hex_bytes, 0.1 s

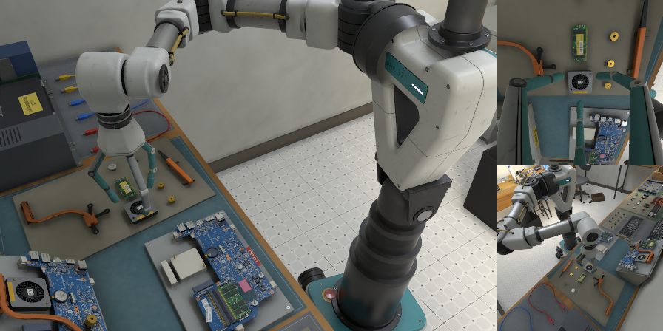R -239 642 599, 0 100 0, 100 0 7, 74, tips 0 -44 199, 38 22 199, -38 21 199. Base. Camera 694, 0 68 74, 100 0 0

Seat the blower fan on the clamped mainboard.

7FE80A8767FA81B7E292C800800800800800800800800800800800800
